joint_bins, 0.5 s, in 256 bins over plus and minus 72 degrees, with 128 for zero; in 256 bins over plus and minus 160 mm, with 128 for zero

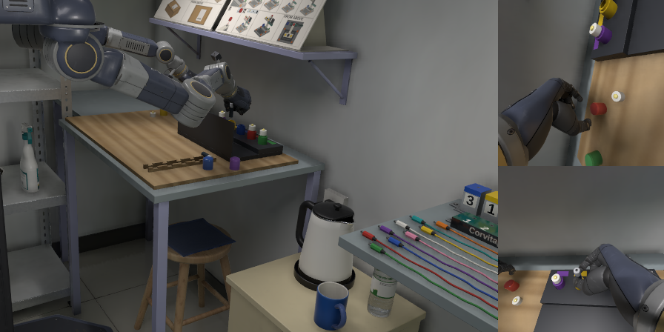R joints -3 68 -66 49 41 -41 78, 685 153 957, 10 67 -74, 99 -15 0, 2, tips 16 34 124, 16 58 126, 6 45 63, -10 42 56, -22 42 51. L joints 53 86 -103 63 84 -33 -26, 669 396 916, 23 36 -90, -84 54 0, 26, tips 15 -18 124, 15 -75 125, 6 -44 74, -10 -40 66, -22 -39 59. Torso joints 577. Base. Camera -171 -1325 1368, 51 79 -34, 85 -51 8

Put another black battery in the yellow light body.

126 127 129 124 129 133 127 0 128 128 128 128 128 128 128 128 128 128 128 128 128 128 128 128 128 128 128 128 128 128 70 128 128 128 128 128 128 128 128 128 128 128 128 128 128 128 128 128 128 128
